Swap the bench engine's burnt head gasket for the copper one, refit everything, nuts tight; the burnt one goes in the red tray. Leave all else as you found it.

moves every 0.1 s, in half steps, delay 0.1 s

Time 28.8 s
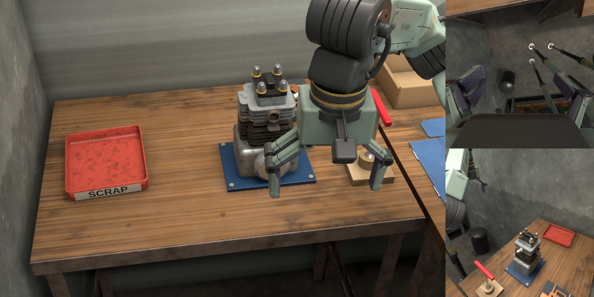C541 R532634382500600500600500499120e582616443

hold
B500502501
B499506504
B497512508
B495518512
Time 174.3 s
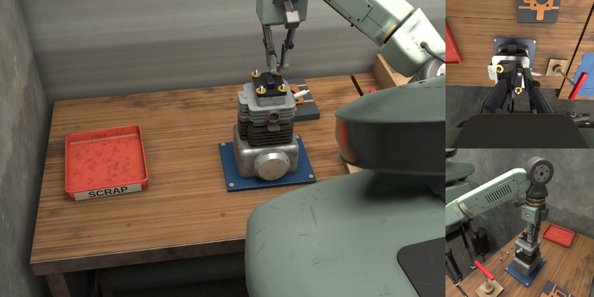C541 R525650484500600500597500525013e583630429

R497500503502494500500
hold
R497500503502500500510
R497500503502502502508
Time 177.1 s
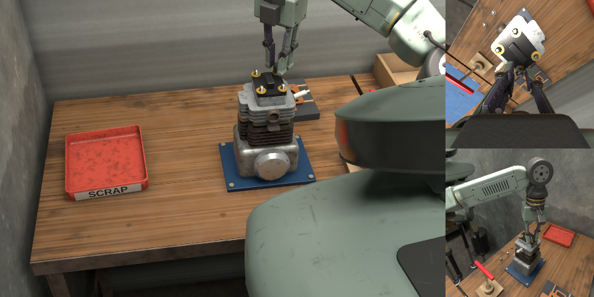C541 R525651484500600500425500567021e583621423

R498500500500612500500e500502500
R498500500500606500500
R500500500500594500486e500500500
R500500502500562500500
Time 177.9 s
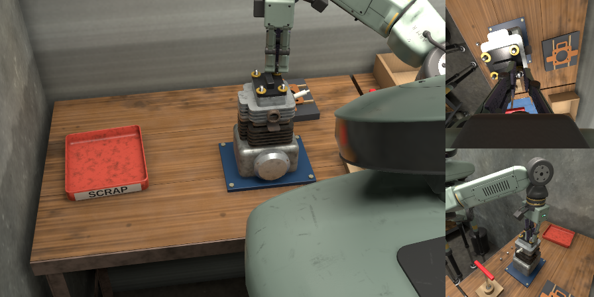C541 R524651484500600500508500600014e583621423

R498498498500406500500
R498498498500390500500
R500498498500388500500
R501498496500388500500
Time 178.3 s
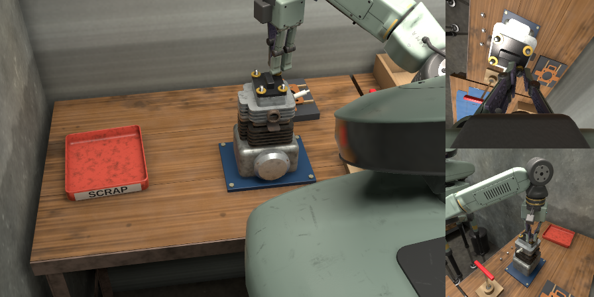C541 R524651484500600500443500582013e584626426

R501498496500390500500
R503498497498386500500
R502498498498386500500e499506504
R502496498500388500500e500496498
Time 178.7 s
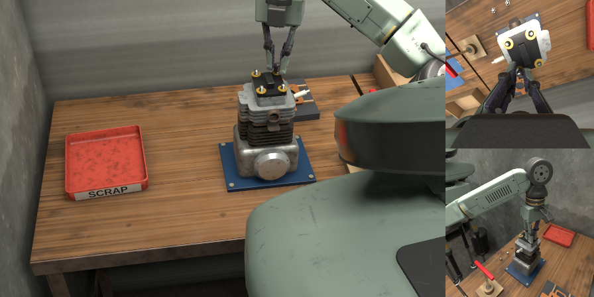C541 R525651484500600500401500514013e584630429

R502496498500388500500e500496498
R504496499500388498500e500498500
R504496499500390498500e500498500
R504496501500388500500e500498498
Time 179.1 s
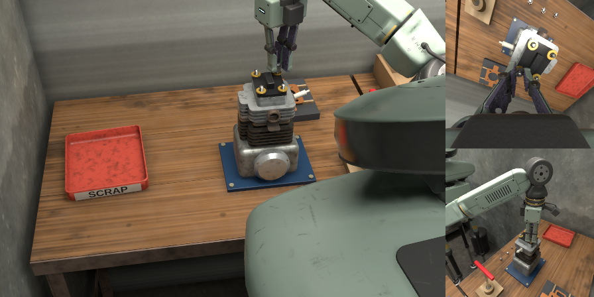C541 R525651484500600500423500436013e584630429

R504496501500390500500e500496498
R503496503500388500500e498496500
R503496503500388498500e498496500
R503496503500390498500e496498501
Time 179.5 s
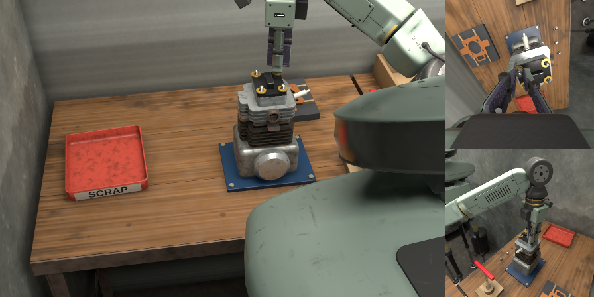C541 R525651484500600500495500400013e584630429

R502496502500392500500e496498501
R501494504500388500500e496496499
R501494504502388500500e498496500
R499494504502388500500e498496500
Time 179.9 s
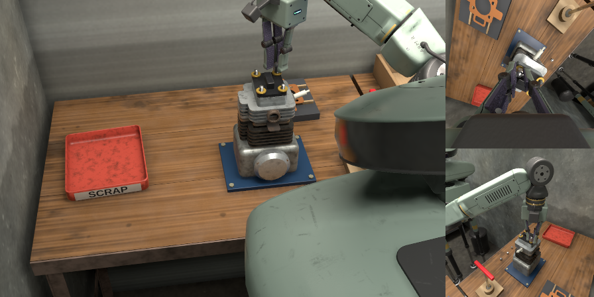C541 R525651484500600499569499427013e584630429

R499494504502386500500e496496499
R499494504502388500500e496496499
R497494503502388500500e496496499
R498494502502388500500e498496500
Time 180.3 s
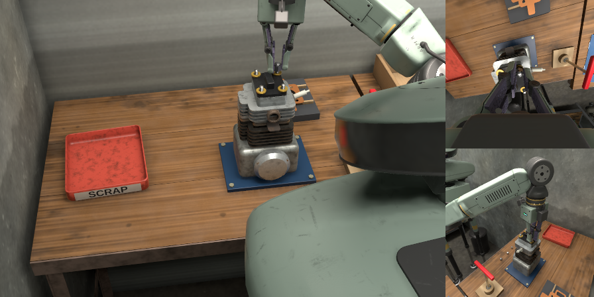C541 R525650484500600499600500502013e583630429

R498496502502396500500e498496502
R498500502500432498500
hold
R500500502500496500500
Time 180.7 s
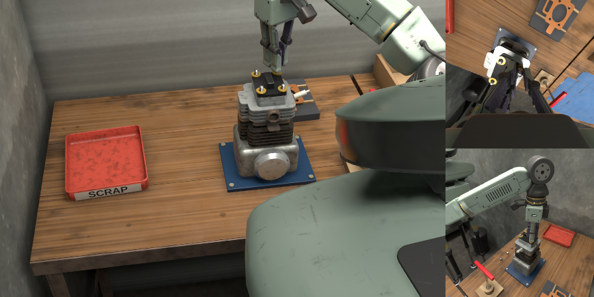C541 R525650485501600500582499558013e583629429

hold
hold
R504484493502506500500e502484490
R512468482502512500500e510470475
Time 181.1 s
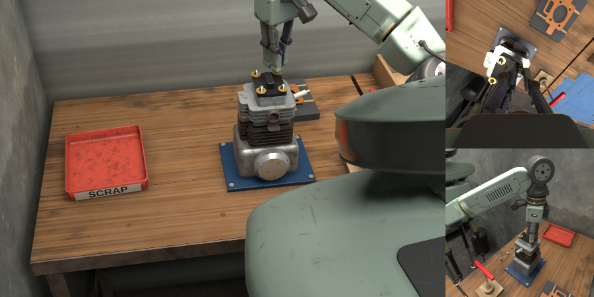C541 R525649485500600500581500558013e583629429

R535466454500528500500e538470459
R555478430498542502500e566478445
R563488420498556502500
R558500423498564500500
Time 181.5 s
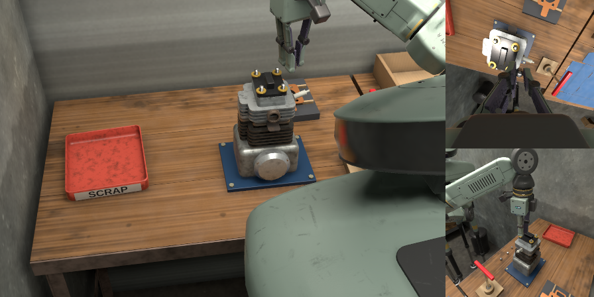C541 R533644474500600501593500537013e590624421

R544540440498564500500
R535582454498562502500
R528606465498556502500e559526456
R523608468498550502500e550524460
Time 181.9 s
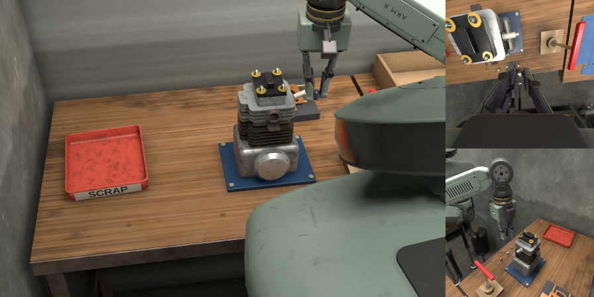C541 R542655462500600501600500493013e605624408

R523608470500552500500
R523608472500556500500e543540471
R523606472500556502500e544556479
R521608472500556502500e538550478
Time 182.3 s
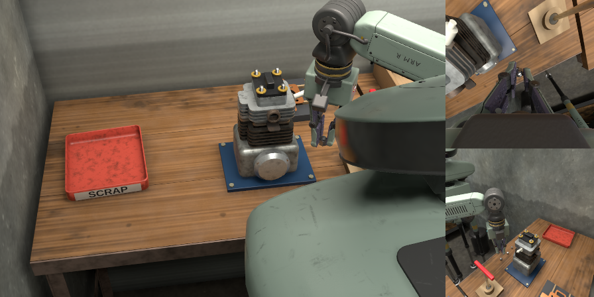C541 R547678456500600500589500455013e615630400

R521602472500556500500
R520596474500552500500
R515576481500538500500
R509554488500524500500
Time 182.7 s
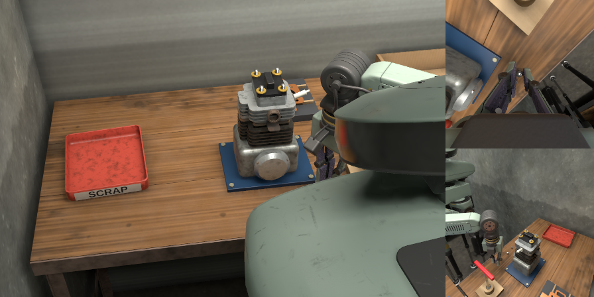C541 R551700450500600500566500425013e622639395

R506536493500512500500
R500526498
R500514500
hold
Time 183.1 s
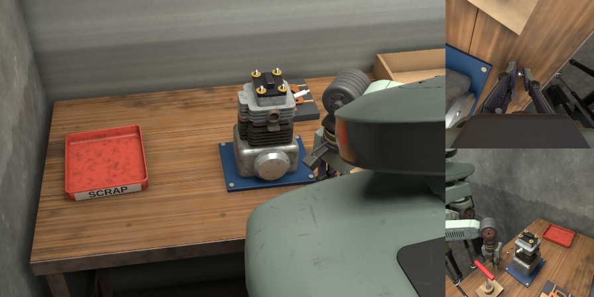C541 R552707449500600500559500420013e624641394

hold
R500502500500500500513
hold
hold
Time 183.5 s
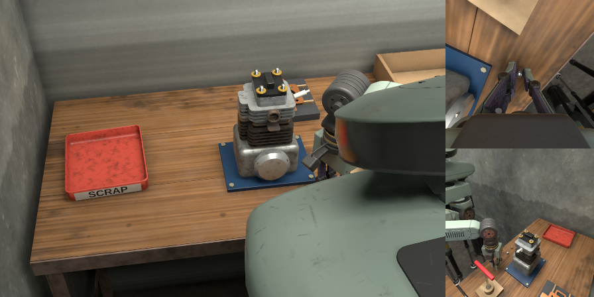C541 R552707449500600500559500420017e624642394

hold
hold
hold
R500488500
R500470500
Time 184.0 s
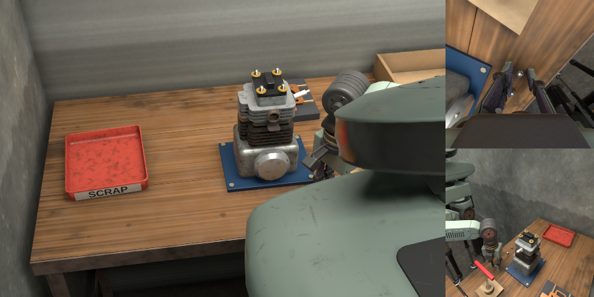C541 R552707449500600500559500420026e624642394

R500448502500494500540
R497430505500484500540
R492412507500472500540
R490398508500466500540
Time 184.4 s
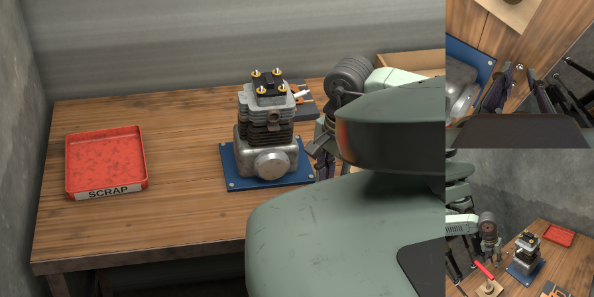C541 R552697449500600500564500423030e623638393

R490392508500462500540
R492390508500462500532
R490392510500462498500e471464518
R487394511498462498500e466462523
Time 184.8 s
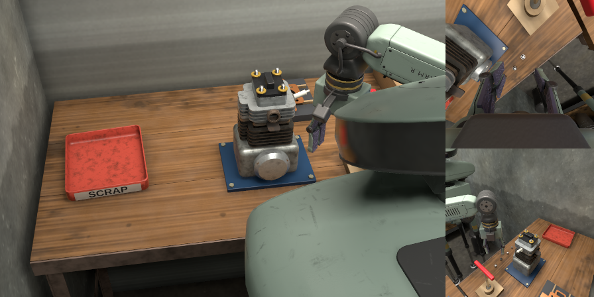C541 R550674451499600501582501442064e619633395

R477398521498458500500e457466537
R461408536500454500500
R444432551500454498500
R428456564500454498500
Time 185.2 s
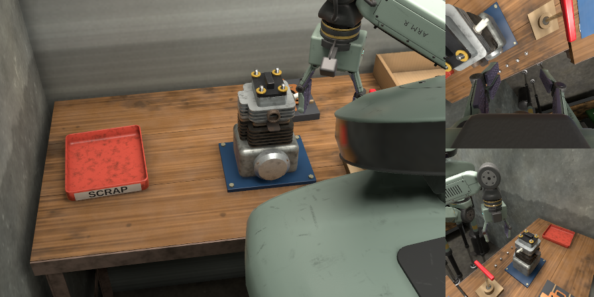C541 R545653455499600500595501469078e611626403

R421480570500458500500
R418494572500462500500
R426500565502468498500
R441502552502474498500
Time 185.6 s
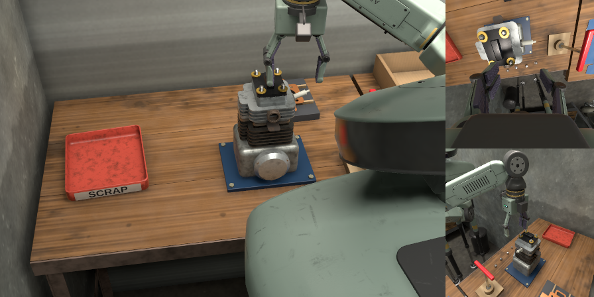C541 R529647469500600499600500500078e593624419

R466502531502484500500
R487502513
R497502505
hold
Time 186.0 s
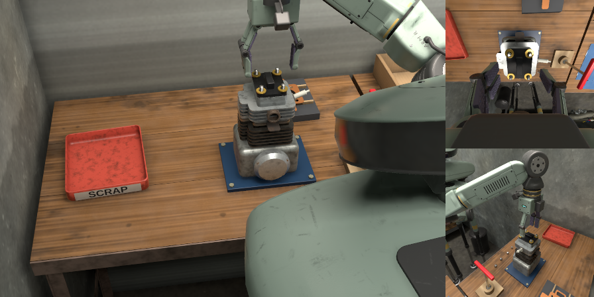C541 R520647476500600499599500513078e584625426

hold
R500520500
R500538500
R500548500e518516500
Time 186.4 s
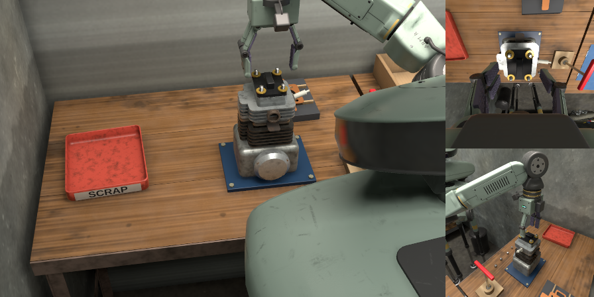C541 R520648477500600500599500513078e585626426

R500546500
R500536500
R500528500
R500514500
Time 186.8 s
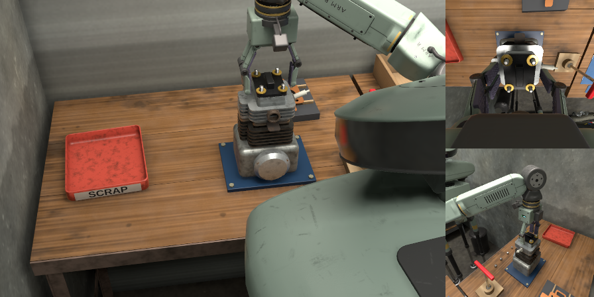C541 R520658477500600500599500513078e588629426

hold
hold
R500500500500500500471
hold
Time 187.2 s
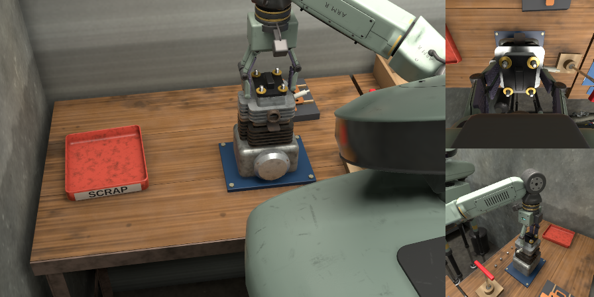C541 R520660477500600500599500513078e589630426

hold
hold
hold
hold
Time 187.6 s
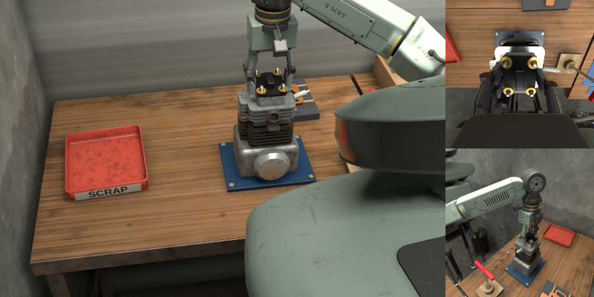C541 R520660477500600500599500513058e589630426

hold
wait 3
R500490500
R500478500
R500462500
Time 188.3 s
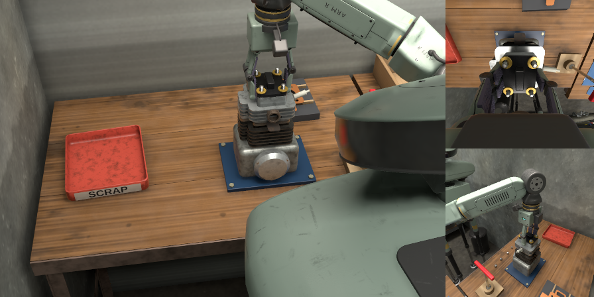C541 R520660477500600500599500513058e589630426

R500450498502500500500
R500444498
R500438500
R500436500
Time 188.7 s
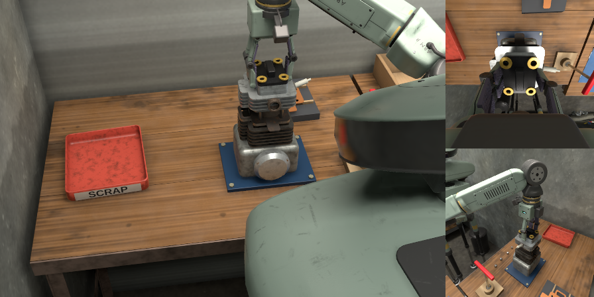C541 R520651477500600500599500513058e586626425

R500442498
R500448498e480468487
R500454500e482464482
R500468500e489476487
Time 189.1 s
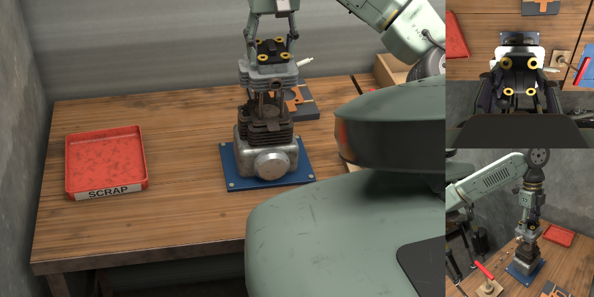C541 R521640477500600500599500513058e581621424

Re495492495
R500494498
hold
hold
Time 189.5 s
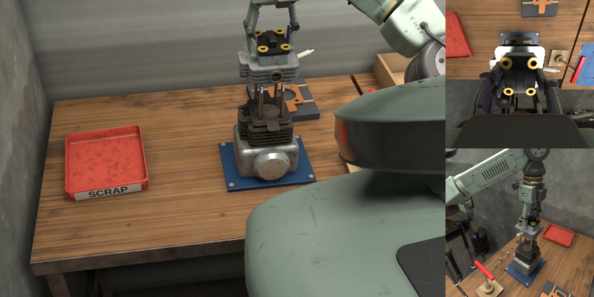C541 R520637477500600500599500513058e580618423

hold
R479496483
R457496464
R438494447
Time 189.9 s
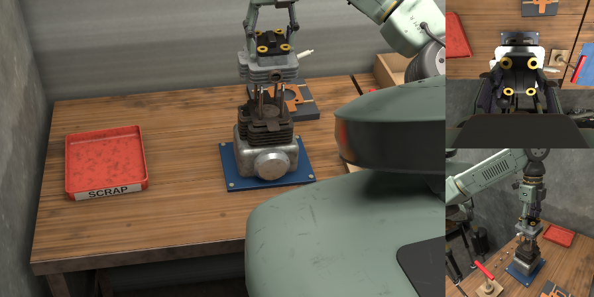C541 R519637476500600500599500512058e579618423

R431492442
R426494438e473500512
R426498436e470504516
R428512439e473502512
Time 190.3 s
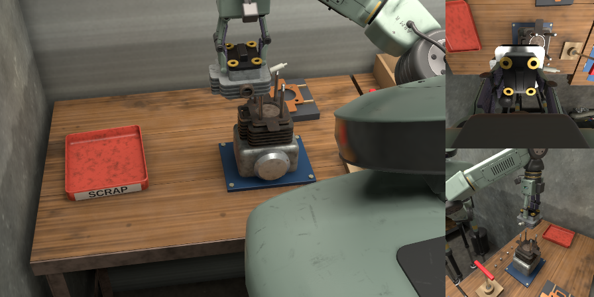C541 R505637464500600501599499513058e575616424

R433526444e477502509
R445548453e485524523
R457566464e490546535
R473582475e501550531
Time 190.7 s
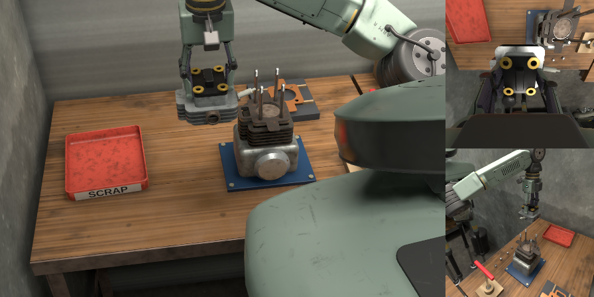C541 R491643452500600501599499513058e570618427

R485584486e512540521
R490588490e515538518
R492588492e515538516
R492588492e511538515
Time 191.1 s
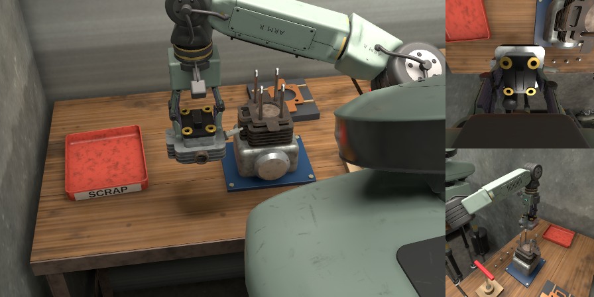C541 R486663448500600501599500513058e571628433

R492586492e507536514
R492586490e505536515
R492578492e505534513
R493558494e502526511
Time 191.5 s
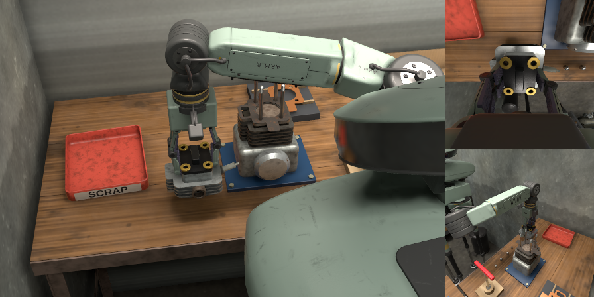C541 R484683447500600501599500513058e573636436

R498534498e503516505
R500520498e503510503
R500518498e502508502
R500516498e502508502
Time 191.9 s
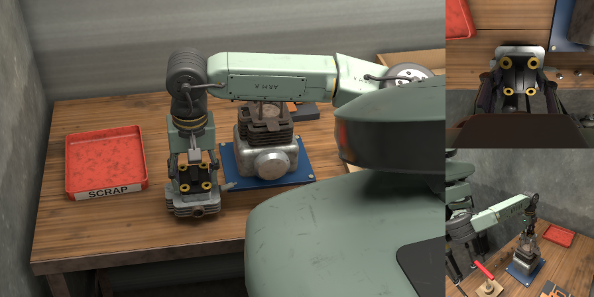C541 R483694446500600501599500513058e573641438

R500514500e502508502
R500506500e502504500
hold
hold
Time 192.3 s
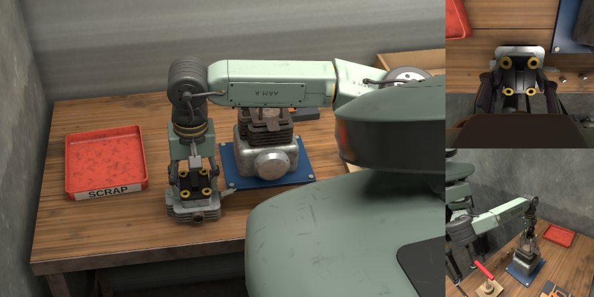C541 R483697446500600501599500513058e574643438

hold
R500502500500500500518
hold
hold
hold
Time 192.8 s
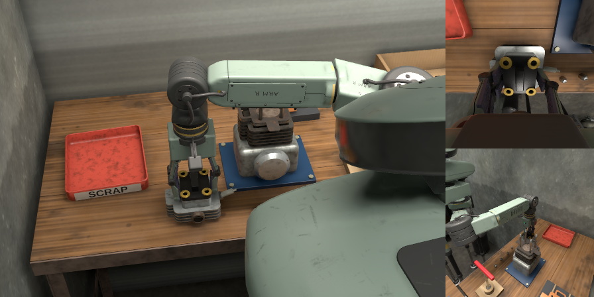C541 R483698446500600501599500513064e574643438

hold
hold
R500488500
R500466500
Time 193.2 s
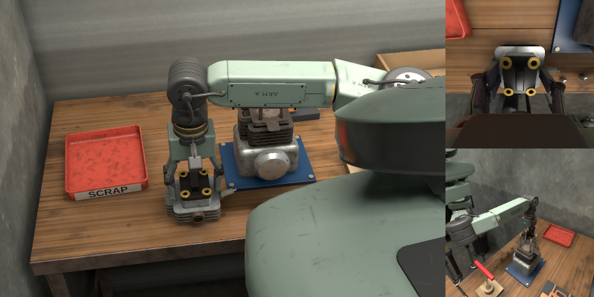C541 R483698446500600501599500513076e574643438

R503444503500500500536
R509430506
R519424517
R534414530
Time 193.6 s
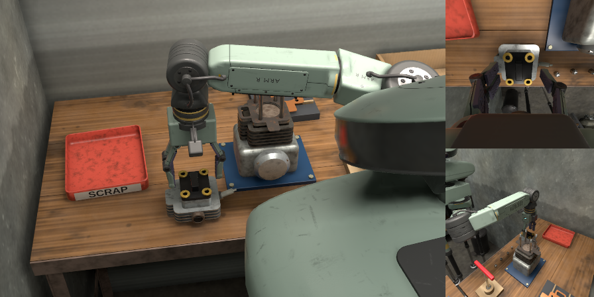C541 R484687446500600501599500513082e574638437

R543410538
R546410541
R546410541
R548408543e507464479
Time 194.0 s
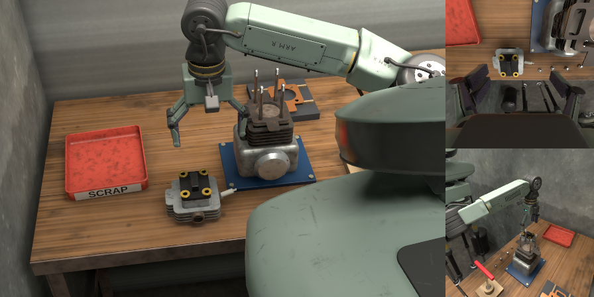C541 R492668454500600500599500513112e577632433

R548412543e502464480
R553414547
R560446552
R569496560
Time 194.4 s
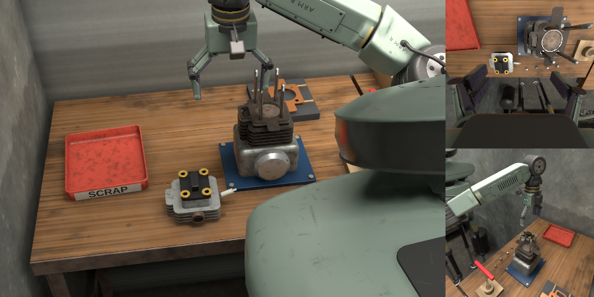C541 R503649463499600500599501513112e578626429

R568536562
R551558546
R531566527
R514570511
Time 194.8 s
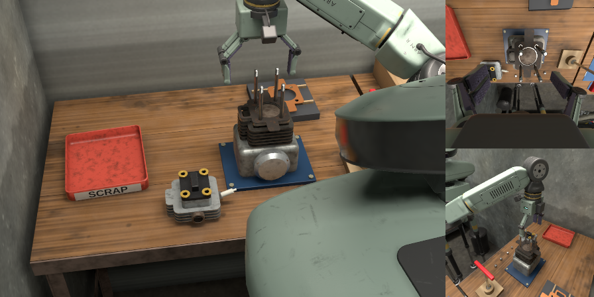C541 R516653475499600500599501513112e584630429

R503566505
R500558500
R500542500
R498518500
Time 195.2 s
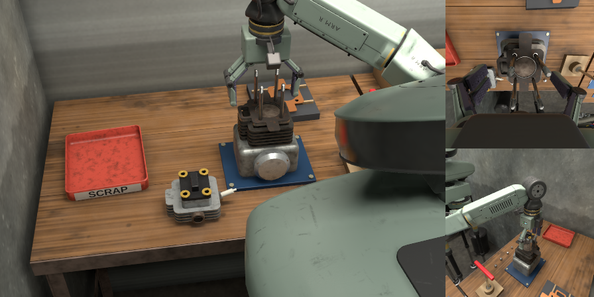C541 R518667476500600500599500513112e589638430

hold
hold
hold
R500506500
R500514500
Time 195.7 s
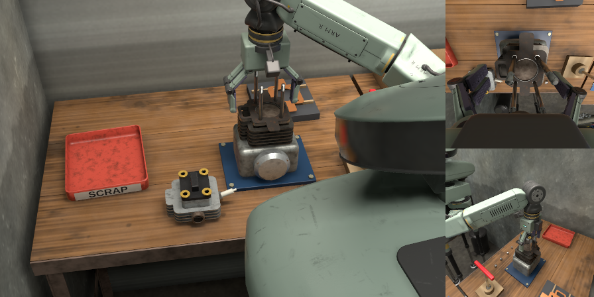C541 R518670476500600500599500513112e589639430

R502518500
R502518500
hold
hold
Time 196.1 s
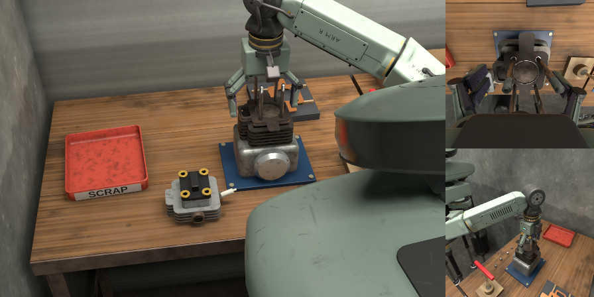C541 R518673476500600500599500513112e590641430

hold
R500500500500500500479
hold
hold
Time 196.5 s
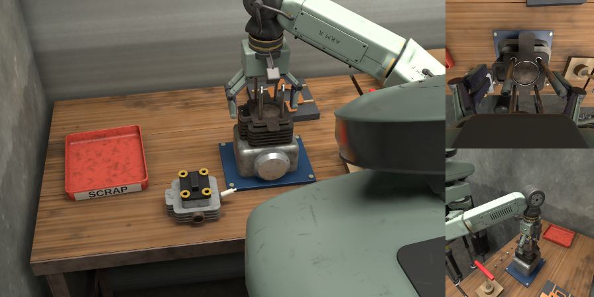C541 R518673476500600500599500513110e590641430

hold
hold
hold
hold
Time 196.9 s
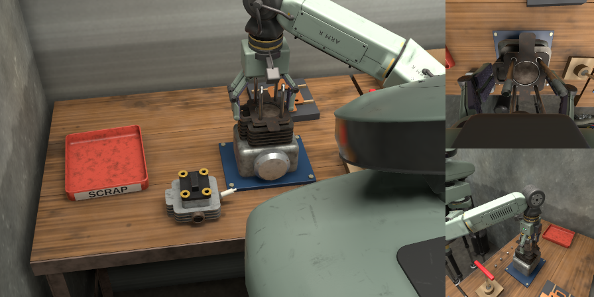C541 R518673476500600500599500513098e590641430

hold
R500492500
R500480500
R500464500
R500454500500500500504
R500448500
